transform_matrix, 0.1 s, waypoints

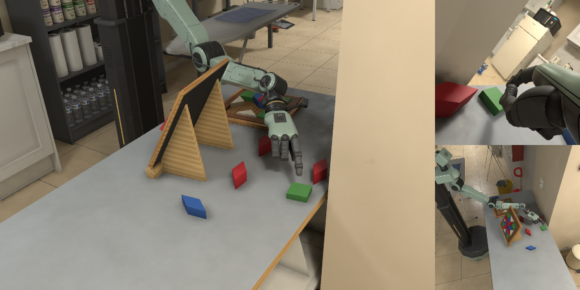R 840 -376 43, 19 -28 -94, 55 -76 34, 0, tips 41 93 114, 37 132 145, 7 48 77, -14 45 71. Base. Camera 1323 -1398 755, -51 71 -49, 83 56 -5
matrix: 0.814 0.548 0.194 0.840 0.582 -0.763 -0.282 -0.376 -0.007 0.342 -0.940 0.043; gripper: 0.000; thumb: 0.041 0.093 0.114; index: 0.037 0.132 0.145; middle: 0.007 0.048 0.077; ring: -0.014 0.045 0.071
base: 0.000 0.000 0.000

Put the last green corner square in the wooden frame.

matrix: 0.813 0.547 0.199 0.839 0.582 -0.765 -0.274 -0.376 0.002 0.339 -0.941 0.000; gripper: 0.001; thumb: 0.041 0.093 0.113; ring: -0.014 0.046 0.071
